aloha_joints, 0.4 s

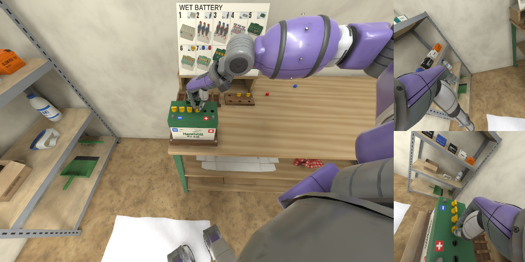R joints 119 71 -110 121 76 -44 20, 450 -206 1022, 0 0 -100, 81 59 0, 0, tips 15 39 124, 17 55 126, 7 44 67, -10 40 59. L joints 3 54 49 134 69 -98 15, 331 399 1095, 0 0 -100, -100 0 0, 96, tips 15 12 123, 21 -106 124, 4 -106 125, -13 -107 122. Torso joints 486. Base. Head -27 53. Camera 122 -34 1369, 53 -28 -80, -46 -89 0
[0.060, 0.946, 0.858, 2.341, 1.204, -1.719, 0.254, 1.00, 0.015, 0.012, 0.123, 0.021, -0.106, 0.124, 0.004, -0.106, 0.125, -0.013, -0.107, 0.122, 2.085, 1.236, -1.927, 2.119, 1.321, -0.771, 0.352, 0.00, 0.015, 0.039, 0.124, 0.017, 0.055, 0.126, 0.007, 0.044, 0.067, -0.010, 0.040, 0.059, 0.486, 0.000, 0.000, 0.000, -0.479, 0.931]

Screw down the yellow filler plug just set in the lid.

[0.061, 0.947, 0.858, 2.340, 1.204, -1.718, 0.254, 1.00, 0.015, 0.012, 0.123, 0.021, -0.106, 0.124, 0.004, -0.106, 0.125, -0.013, -0.107, 0.122, 2.007, 1.110, -1.850, 2.275, 0.846, -1.254, 1.426, 0.00, 0.017, 0.051, 0.120, 0.019, 0.041, 0.121, 0.007, 0.045, 0.064, -0.010, 0.042, 0.057, 0.486, 0.000, 0.000, 0.000, -0.479, 0.930]
